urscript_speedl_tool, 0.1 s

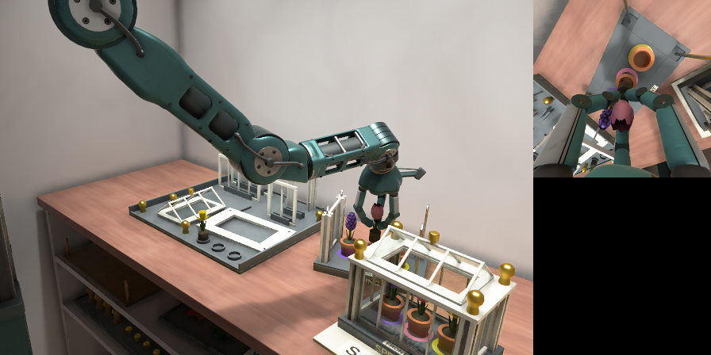R 272 445 949, 6 99 14, -41 15 -90, 11, tips 0 -12 152, 13 7 152, -13 8 152. Base. Camera 573, 1 34 94, 100 -2 0

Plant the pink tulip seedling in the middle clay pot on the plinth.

speedl(in_tool([0.000, 0.002, 0.012, 0.00, 0.00, 0.00]), a=5)
rq_move(255)
set_thumb([0.000, 0.000, 0.000])
set_index([0.000, 0.000, 0.000])
set_middle([0.000, 0.000, 0.000])
set_base([0.000, 0.000, 0.00])
